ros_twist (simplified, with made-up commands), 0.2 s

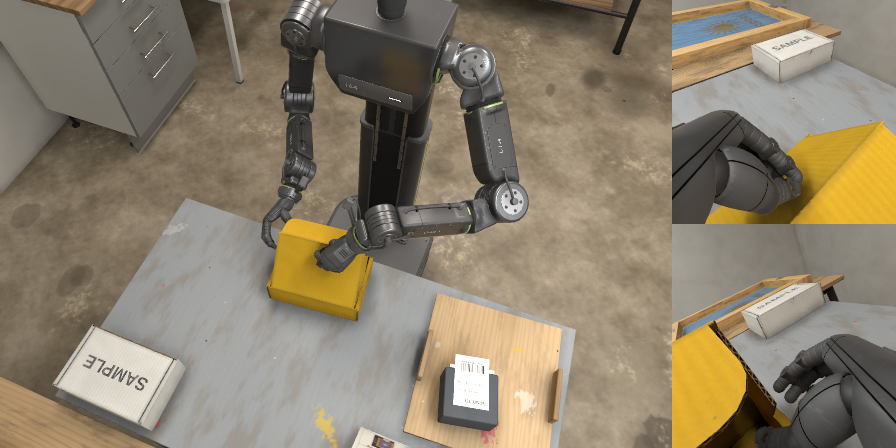R 482 -101 968, 66 58 -47, 66 -75 0, 31, tips 13 17 105, 18 61 105, 3 61 105, -11 61 102, -23 63 92. L 504 23 1043, -27 -53 -80, -95 27 14, 0, tips 13 -38 104, 19 -45 106, 4 -43 105, -10 -42 102, -23 -44 92. Base. Camera 1016 302 2109, -48 -22 -85, -40 91 -1

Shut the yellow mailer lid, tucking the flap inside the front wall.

right_twist: {linear: {x: -0.012, y: -0.005, z: 0.007}, angular: {x: 0.00, y: 0.00, z: 0.00}}
right_gripper: {position: 0.031}
right_thumb: {thumb_x: 0.000, thumb_y: 0.000, thumb_z: 0.000}
right_index: {index_x: 0.000, index_y: 0.000, index_z: 0.000}
right_middle: {middle_x: 0.000, middle_y: 0.000, middle_z: 0.000}
right_ring: {ring_x: 0.000, ring_y: 0.000, ring_z: 0.000}
right_little: {little_x: 0.000, little_y: 0.000, little_z: 0.000}
left_twist: {linear: {x: 0.000, y: 0.000, z: 0.000}, angular: {x: 0.00, y: 0.00, z: 0.00}}
left_gripper: {position: 0.000}
left_thumb: {thumb_x: 0.000, thumb_y: 0.000, thumb_z: 0.000}
left_index: {index_x: 0.000, index_y: 0.000, index_z: 0.000}
left_middle: {middle_x: 0.000, middle_y: 0.000, middle_z: 0.000}
left_ring: {ring_x: 0.000, ring_y: 0.000, ring_z: 0.000}
left_little: {little_x: 0.000, little_y: 0.000, little_z: 0.000}
cmd_vel: {linear: {x: 0.000, y: 0.000}, angular: {z: 0.00}}
